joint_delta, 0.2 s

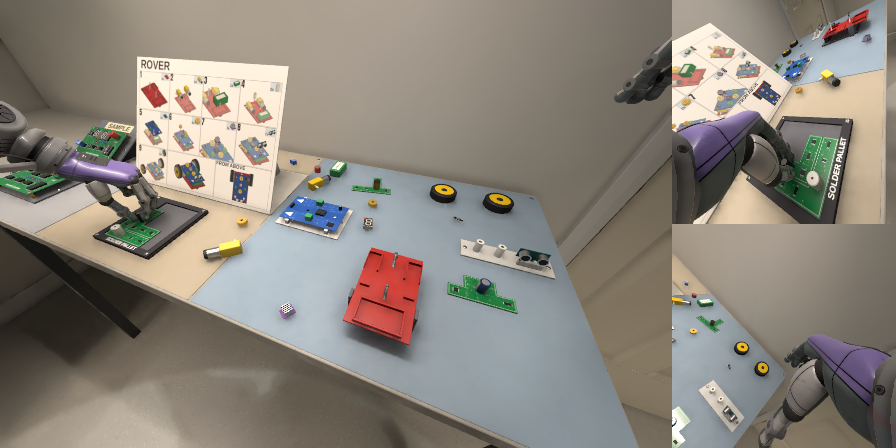R joints 149 67 -74 99 -94 95 -149, 518 -331 268, 0 0 -100, 100 0 0, 96, tips 15 -12 123, 21 106 124, 4 106 125, -13 107 122. L joints 120 64 -81 50 124 -82 -74, 564 454 26, 0 -5 -100, -52 85 -4, 7, tips 16 -34 125, 24 -56 126, 6 -56 125, -10 -41 61. Torso joints 301. Head 5 41. Camera 203 8 341, 76 7 -65, 9 -100 0

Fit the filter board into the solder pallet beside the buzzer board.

Rt500500500 L500500500500500500500501t500501500i500499500m500499500r500500500
